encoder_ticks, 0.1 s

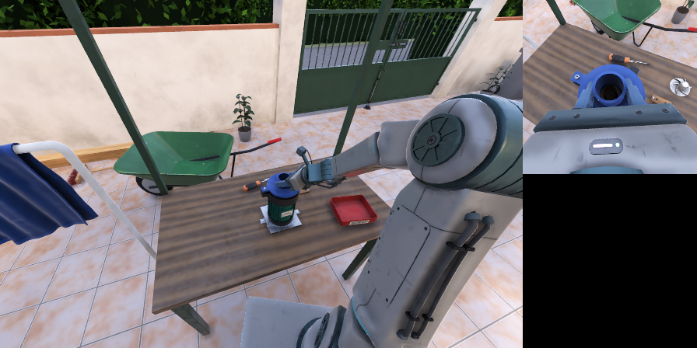R joints 27 18 30 126 79 30 55, 542 138 237, 43 62 -66, 82 -57 1, 52. Torso joints 472. Base. Head 7 42. Camera 7 160 750, 73 9 -67, 12 -99 0
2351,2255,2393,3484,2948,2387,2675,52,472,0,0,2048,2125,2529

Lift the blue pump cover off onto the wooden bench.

2349,2235,2388,3479,2922,2400,2713,42,472,0,0,2048,2124,2529
